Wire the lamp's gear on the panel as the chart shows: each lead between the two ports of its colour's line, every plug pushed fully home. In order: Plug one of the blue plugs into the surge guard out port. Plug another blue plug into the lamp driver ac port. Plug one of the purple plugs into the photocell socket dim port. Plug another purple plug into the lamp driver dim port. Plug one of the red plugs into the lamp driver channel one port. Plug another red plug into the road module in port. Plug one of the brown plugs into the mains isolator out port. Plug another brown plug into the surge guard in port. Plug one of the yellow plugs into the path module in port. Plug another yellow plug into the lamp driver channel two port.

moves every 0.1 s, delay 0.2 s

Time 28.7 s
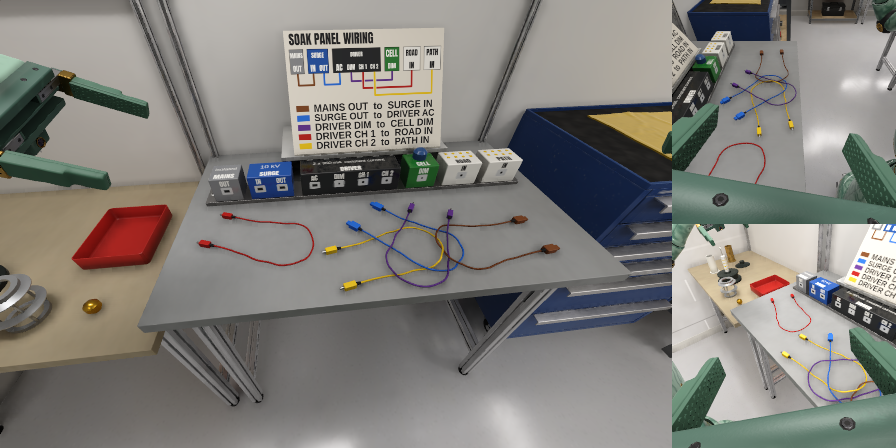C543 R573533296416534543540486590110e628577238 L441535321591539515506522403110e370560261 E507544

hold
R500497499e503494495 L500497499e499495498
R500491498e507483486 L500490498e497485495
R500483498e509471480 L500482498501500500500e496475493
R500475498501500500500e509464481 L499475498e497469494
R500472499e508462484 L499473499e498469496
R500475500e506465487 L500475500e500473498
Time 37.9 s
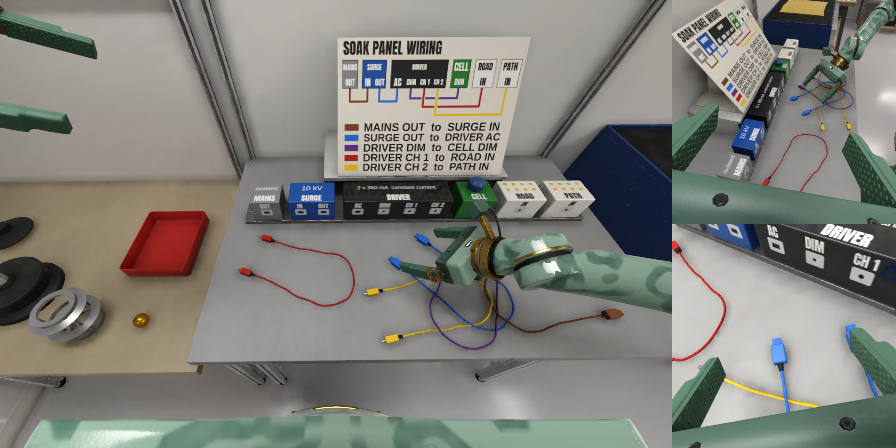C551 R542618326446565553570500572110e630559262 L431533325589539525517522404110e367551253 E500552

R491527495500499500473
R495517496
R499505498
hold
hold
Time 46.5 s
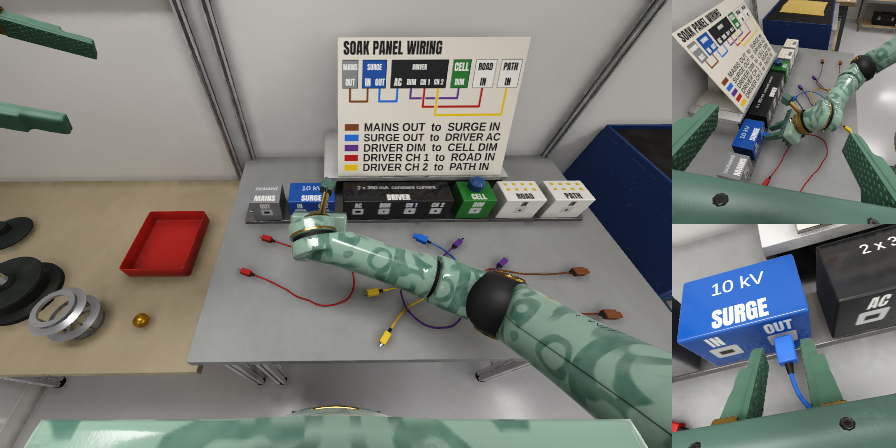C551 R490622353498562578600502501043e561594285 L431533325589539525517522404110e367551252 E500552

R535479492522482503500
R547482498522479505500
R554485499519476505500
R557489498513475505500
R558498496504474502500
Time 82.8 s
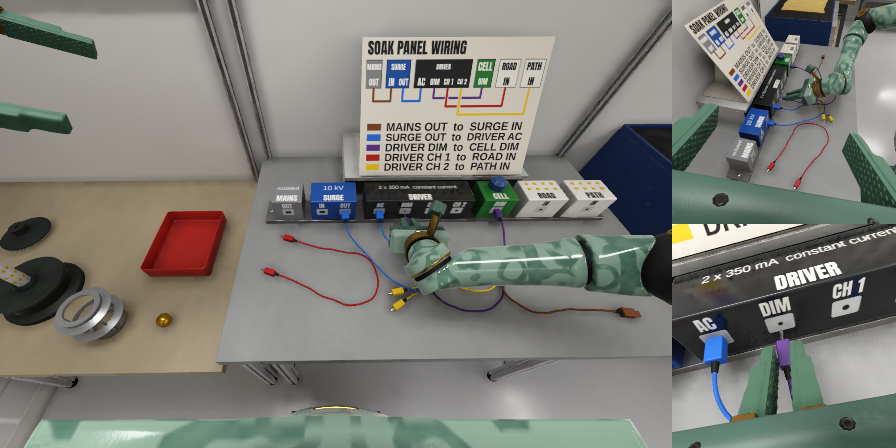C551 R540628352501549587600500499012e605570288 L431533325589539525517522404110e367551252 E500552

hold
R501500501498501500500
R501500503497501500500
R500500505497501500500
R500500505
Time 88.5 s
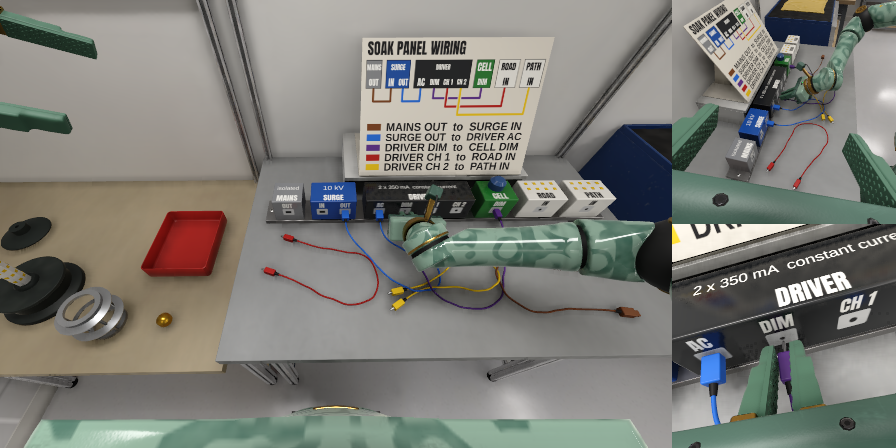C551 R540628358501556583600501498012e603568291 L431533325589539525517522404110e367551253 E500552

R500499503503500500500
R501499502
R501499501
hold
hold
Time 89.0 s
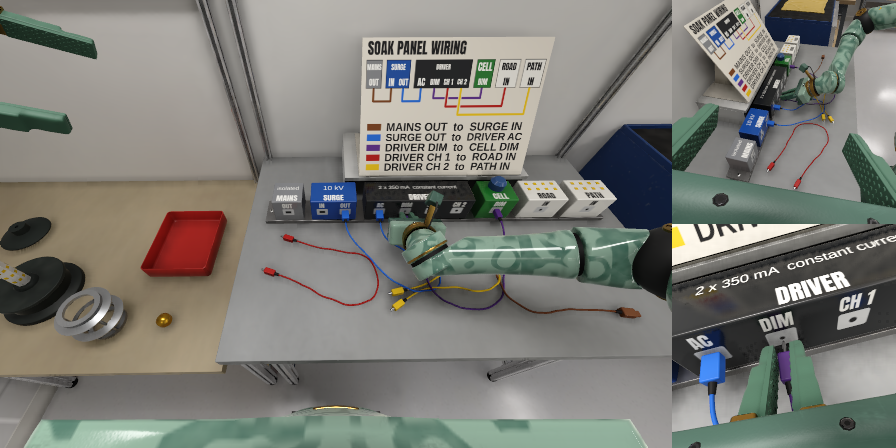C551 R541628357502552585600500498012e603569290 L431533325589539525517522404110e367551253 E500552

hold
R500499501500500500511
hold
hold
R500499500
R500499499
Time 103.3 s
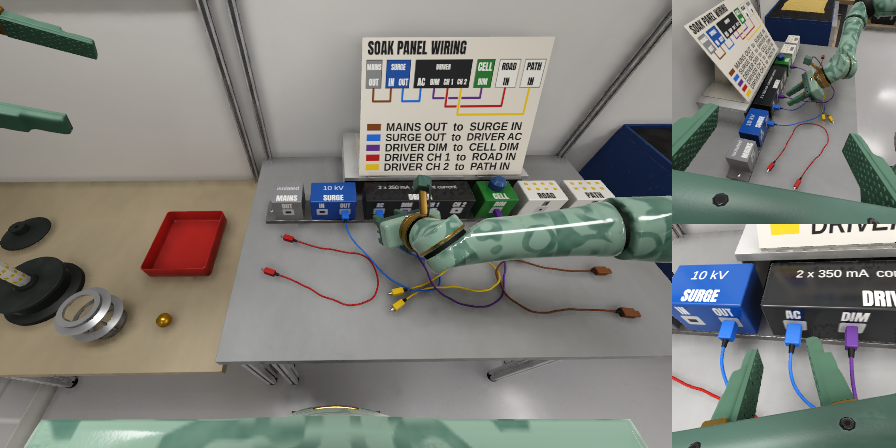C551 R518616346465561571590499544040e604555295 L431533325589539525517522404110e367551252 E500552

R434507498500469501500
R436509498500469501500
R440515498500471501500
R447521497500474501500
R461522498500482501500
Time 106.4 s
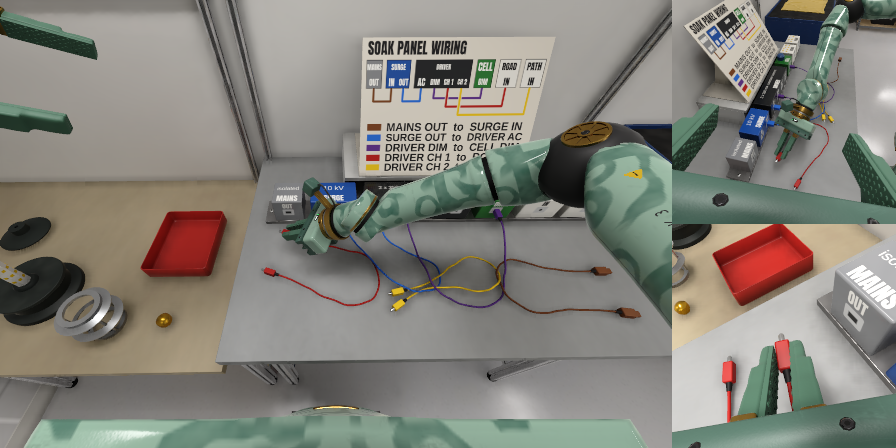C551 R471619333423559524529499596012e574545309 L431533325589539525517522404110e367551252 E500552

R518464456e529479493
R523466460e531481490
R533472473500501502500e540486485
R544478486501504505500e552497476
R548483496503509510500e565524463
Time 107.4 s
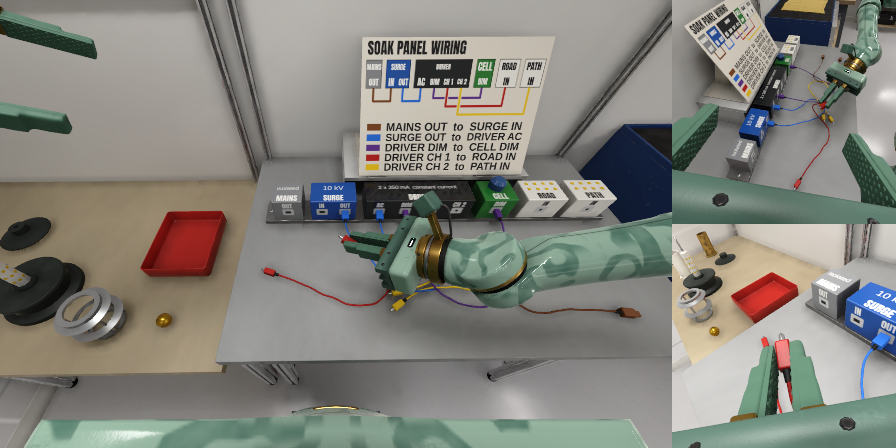C551 R509594314421533552555500583012e622555277 L431533325589539525517522404110e366551252 E500552

R560518509508527507500
R554522516503527502500
R544528529496527497500
R537533540490527494500e488514515
R531535543485526493500e483514525
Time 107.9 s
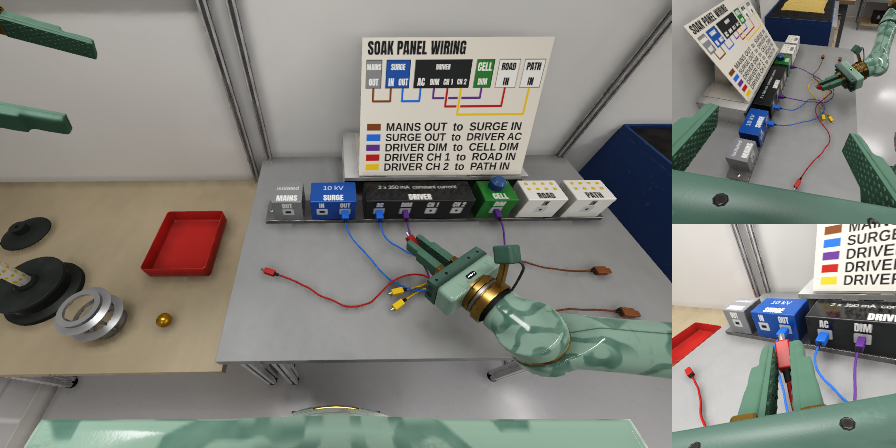C551 R538604323453522586588501548012e630566258 L431533325589539525517522404110e367551253 E500552

R528535540481525494500
R526532535479523495500
R524528532480520496500
R521524528485514498500
R517520525491508499500
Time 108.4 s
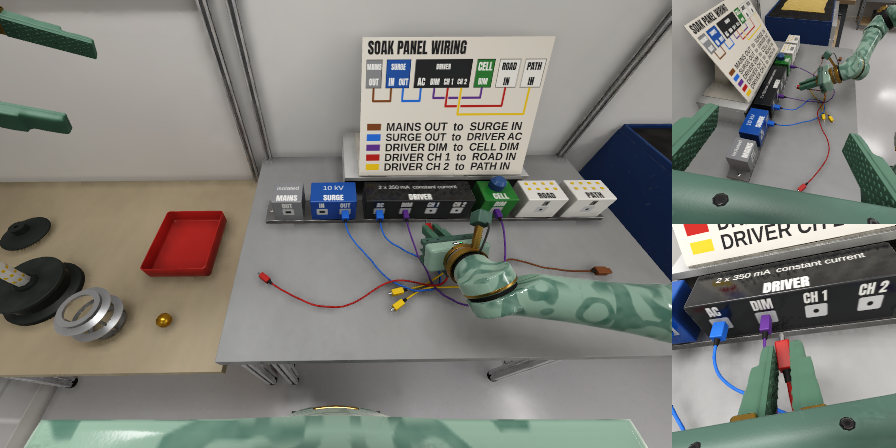C551 R552621344492552585600501509012e621571270 L431533325589539525517522404110e367551253 E500552

R513514519496504500500
R509509513
R504504506
hold
hold
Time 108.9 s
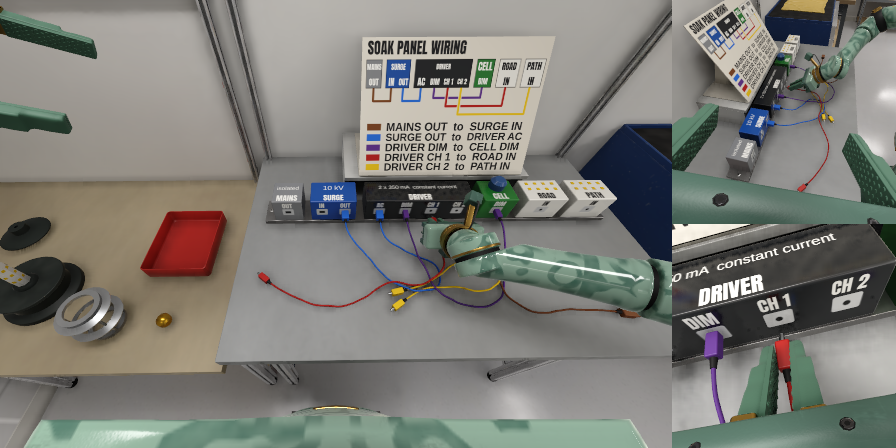C551 R557628353499559581600501501012e618571274 L431533325589539525517522404110e367551252 E500552

hold
hold
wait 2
R500499502
R500499504
R500499505
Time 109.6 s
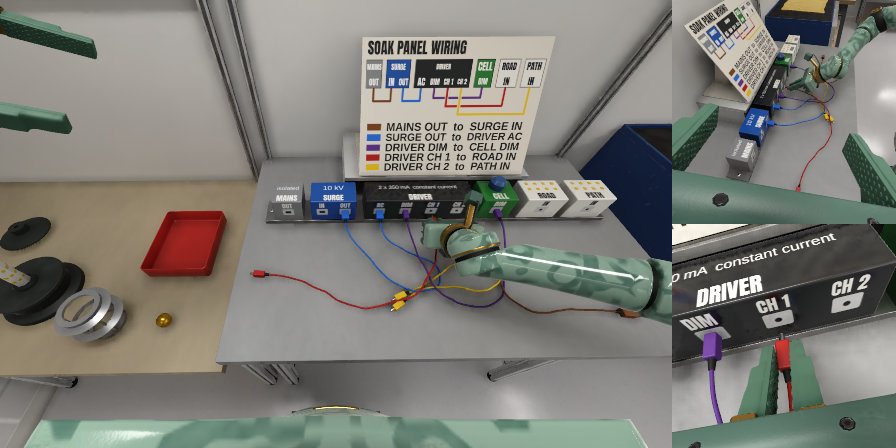C551 R558628353499559581600500501012e618571274 L431533325589539525517522404110e367551252 E500552

R500499505
R500498505
R500499505
R500500505
R499500505
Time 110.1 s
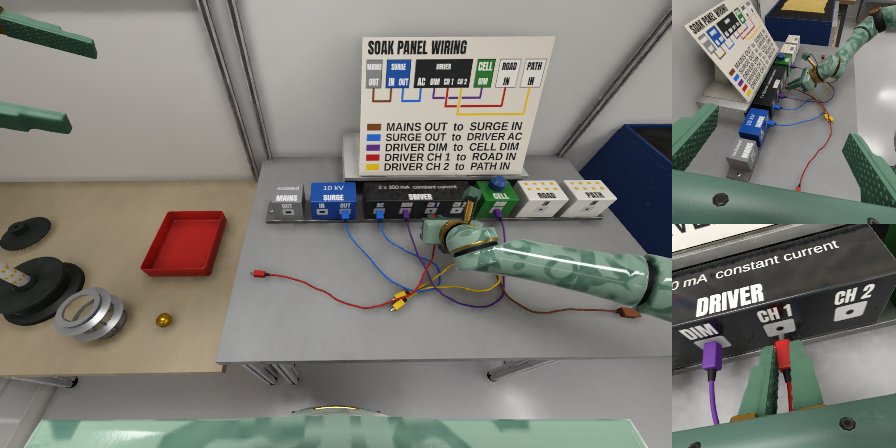C551 R557628356499559581600500501012e617571275 L431533325589539525517522404110e367551253 E500552

R500499505
R500499506
R500499508
R500499509
R500499510
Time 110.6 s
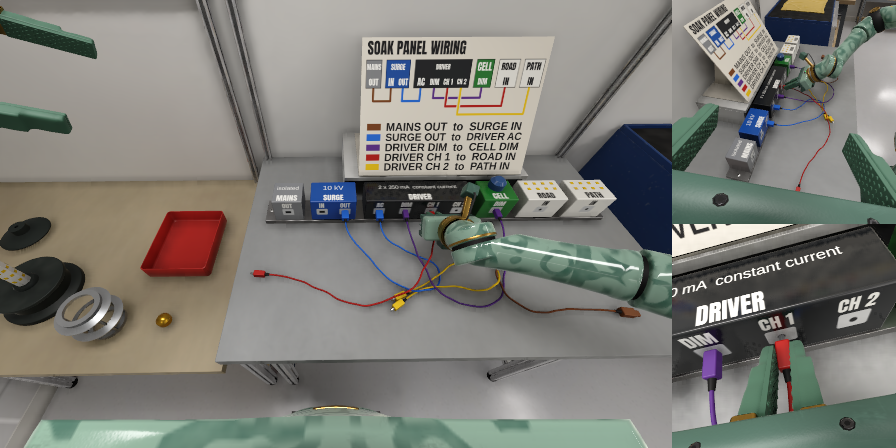C551 R557628358499560580600500501012e616571277 L431533325589539525517522404110e367551253 E500552

R500499511501500500500
R500499512
R500500501500500500500
R500500501501500500500
hold
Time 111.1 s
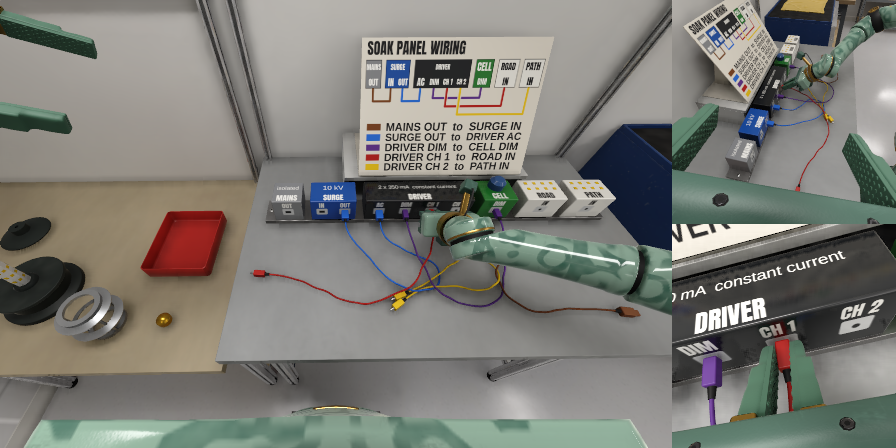C551 R557628360499561579600500501012e615571278 L431533325589539525517522404110e367551253 E500552

hold
hold
hold
R500500500501500500500
R500499498
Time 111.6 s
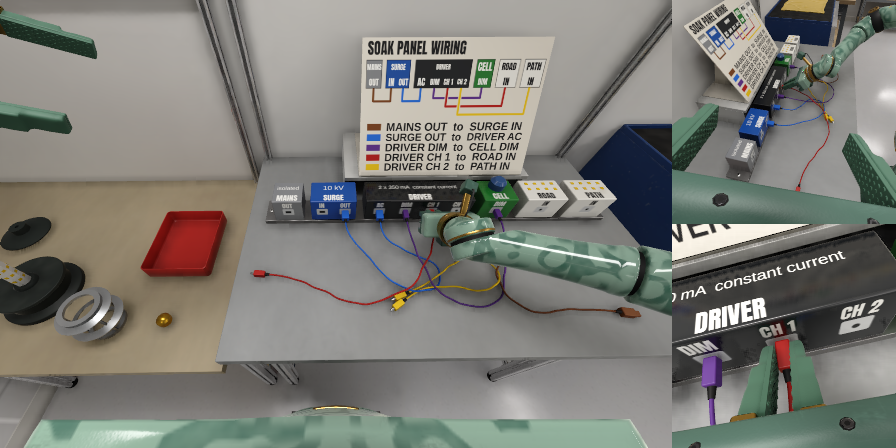C551 R557628359499560580600500501012e615571277 L431533325589539525517522404110e367551253 E500552

hold
hold
hold
R500499498500500500513
hold
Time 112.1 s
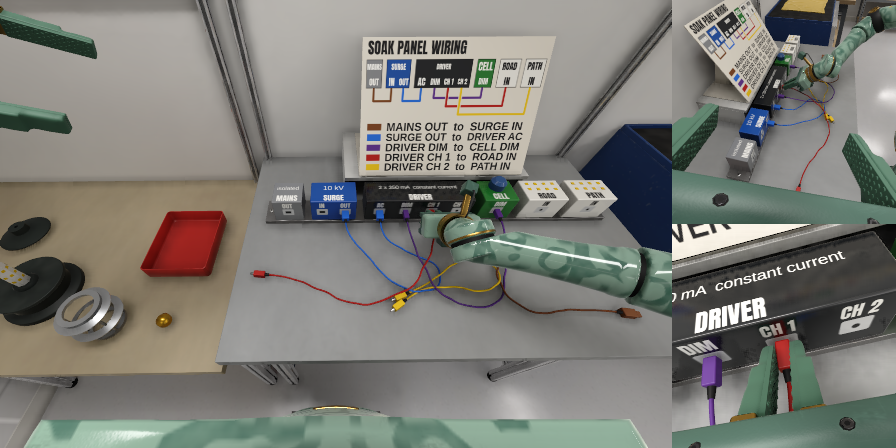C551 R557628359499560580600500501012e616571277 L431533325589539525517522404110e367551252 E500552

hold
R500500500
R500497498
R500491494
R499482486500498500512
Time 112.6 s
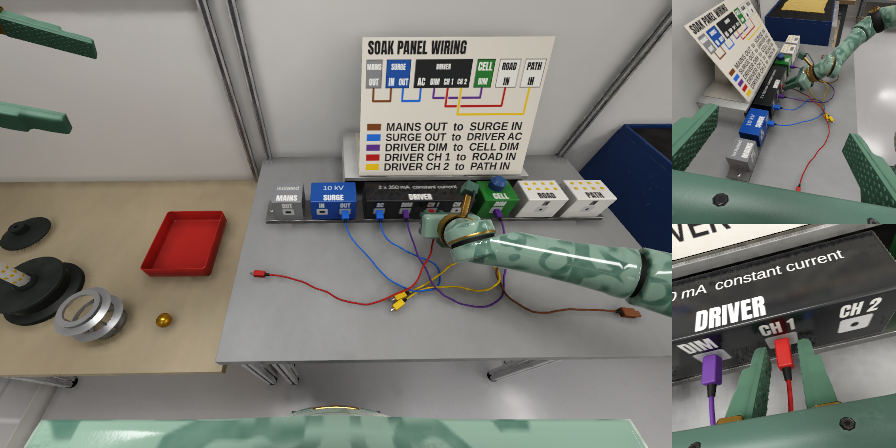C551 R557628358499560580600500501025e616571277 L431533325589539525517522404110e367551252 E500552

R495474476500495500500
R483474471500489500503
R465482473500482500500
R448492478499476500500
R436497482499473500500
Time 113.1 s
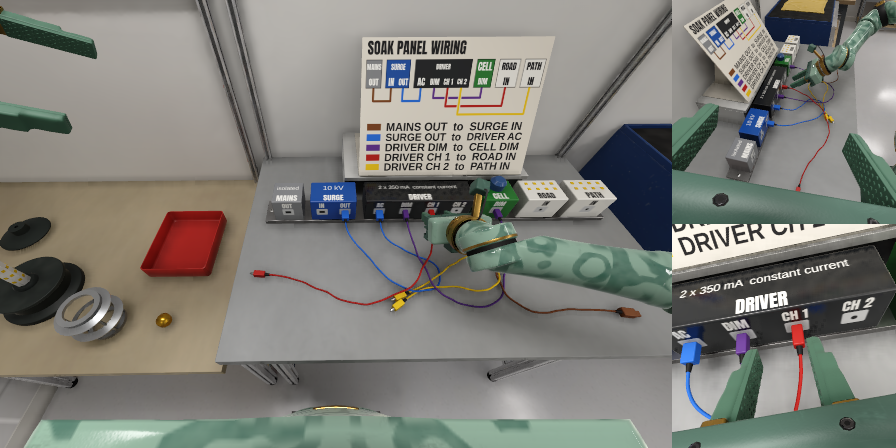C551 R550617347487559579599500516040e621566273 L431533325589539525517522404110e366551253 E500552

R431499483499471500500
R430500482499471501500e479499526
R430501482499471501500
R431503482499471500500
R432505482499471500500
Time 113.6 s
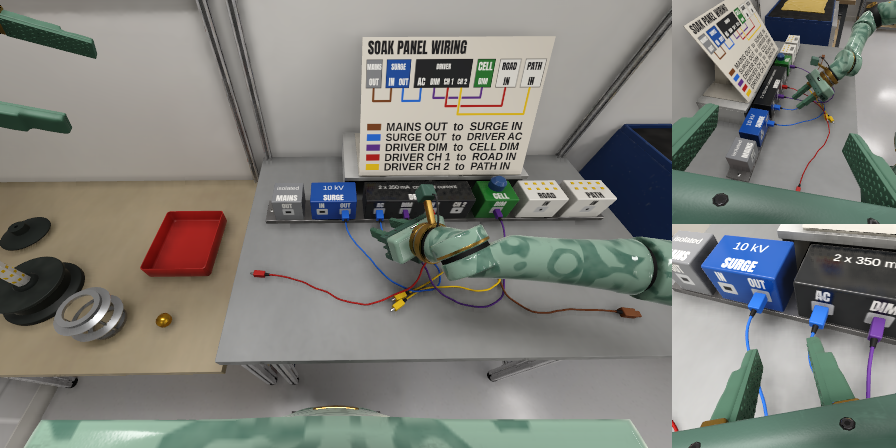C551 R515616337451560563579500562040e612567284 L431533325589539525517522404110e367551253 E500552

R433505481500471500500
R433506481500471500500
R434506481499472500500
R437509482499473500500
R444516484500475500500
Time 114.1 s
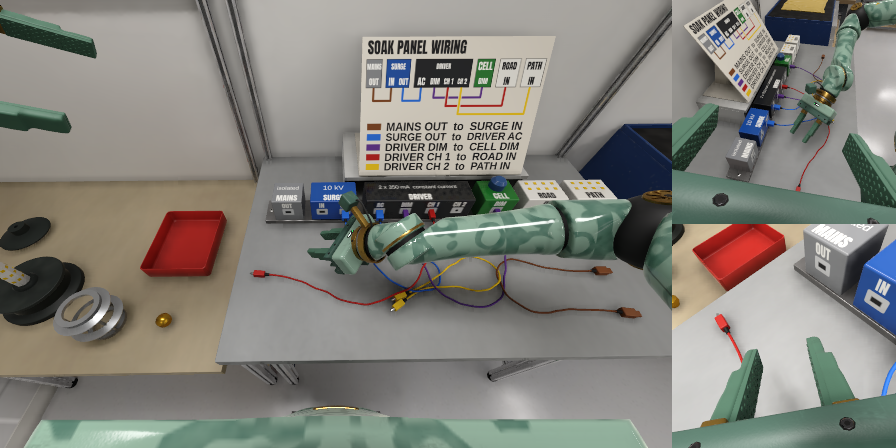C551 R480619326426560530538500593040e589561301 L431533325589539525517522404110e367551253 E500552

R454519488500480500500
R468519492500488500500
R482514495500495500500
R493508497
hold
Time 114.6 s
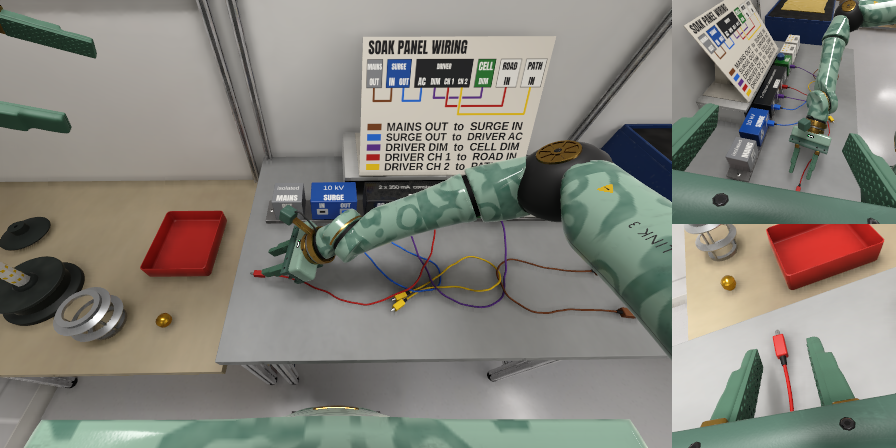C551 R460628319421560507509500600040e565555308 L431533325589539525517522404110e367551253 E500552

hold
hold
R492508499500497500487
R485516498500495500486
R486518499
R492515499501499500500
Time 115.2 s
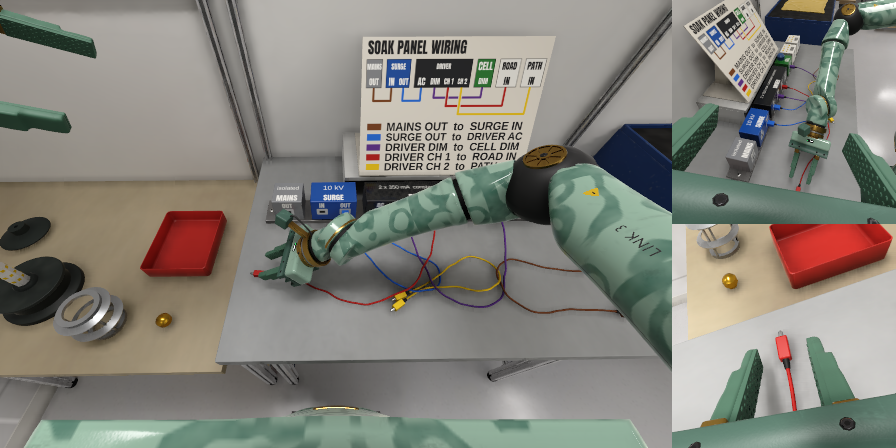C551 R457631319420560505506500600026e558556308 L431533325589539525517522404110e366551253 E500552

R498509499
R500503499500500500474
R500500500
hold
hold
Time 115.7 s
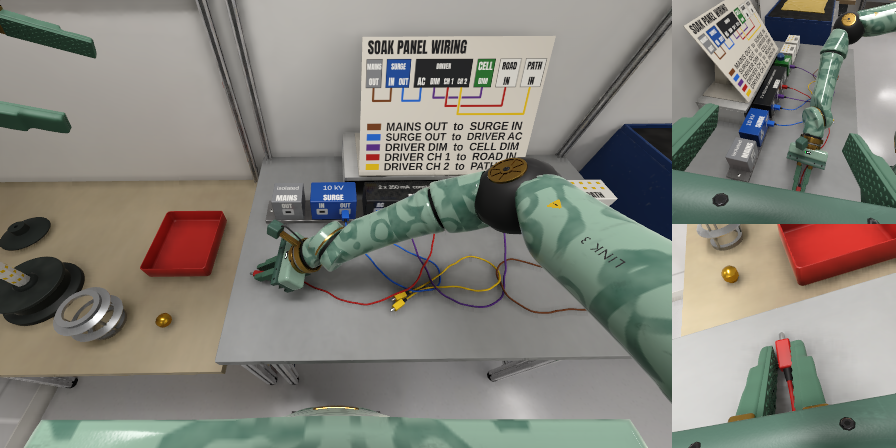C551 R454636318420560503504500600012e555559307 L431533325589539525517522404110e366551253 E500552

hold
hold
R501493500
R502485500
R506470500500501501500
R510458501500503501500
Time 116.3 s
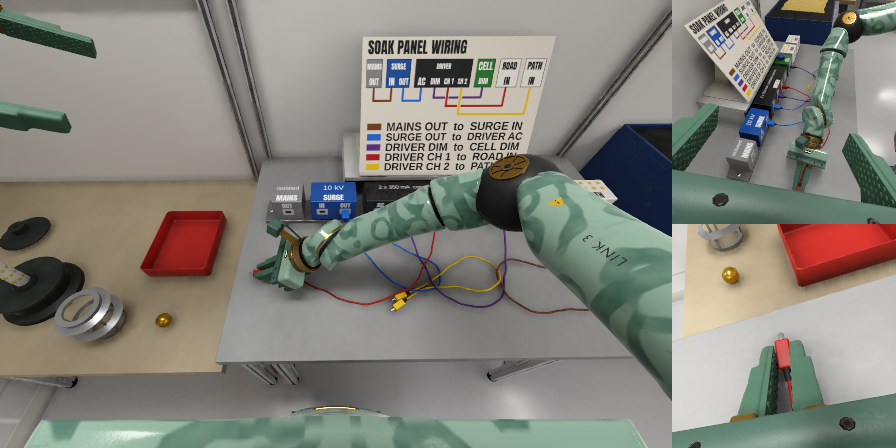C551 R454633318420560504504500600012e556556307 L431533325589539525517522404110e367551252 E500552

R517448502500506500500
R522444503499509500500
R525443504499511501500e540474498
R526441505500512501500e539474495
R527440505500513500500e535470493
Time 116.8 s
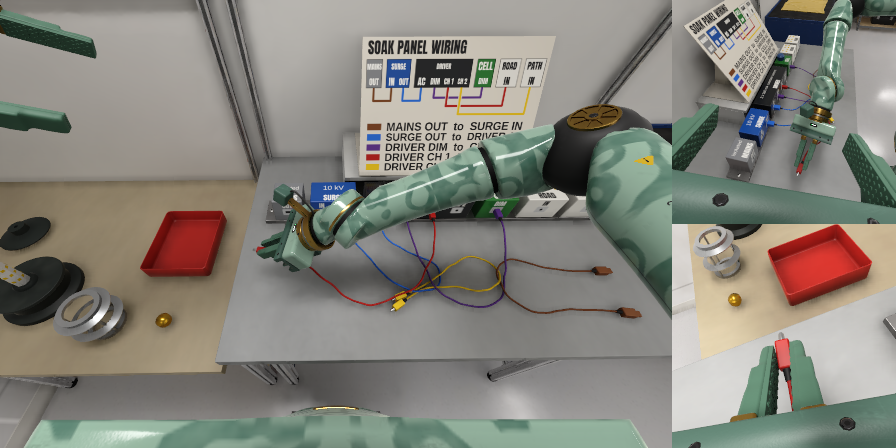C551 R464608320421560514517500599012e573542309 L431533325589539525517522404110e367551252 E500552

R528441505500513500500
R532447505500513501500
R537455506499513501500
R548469507499513500500
R557483508500512500500
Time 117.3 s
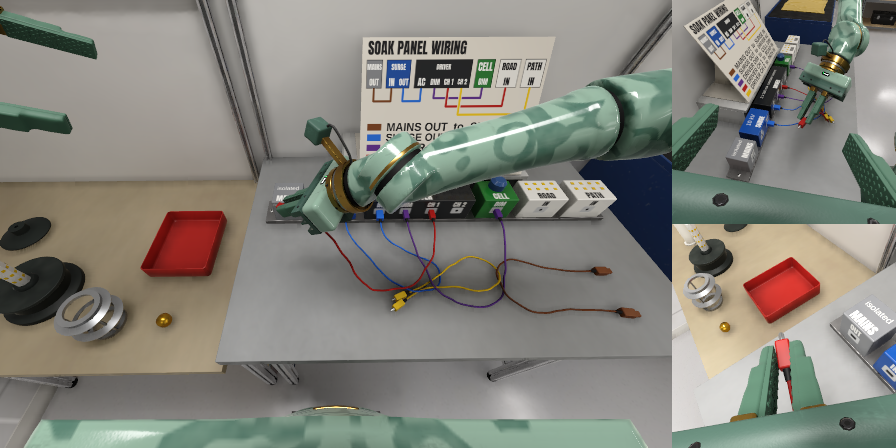C551 R480580324426560532539500592012e591526303 L431533325589539525517522404110e367551252 E500552

R564490509500513500500
R565493509499513500500
R565493509499513500500
R565493508499513500500
R564495508500513500500
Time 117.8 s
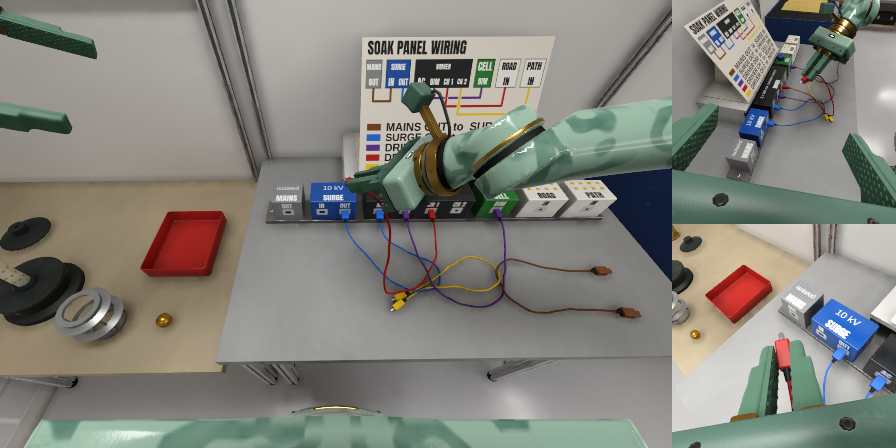C551 R512574329435560547559500581012e617523285 L431533325589539525517522404110e367551252 E500552

R564499508500512500500
R565504508499512500500
R565508508499513500500
R565511508499513500500
R566512507499513499500
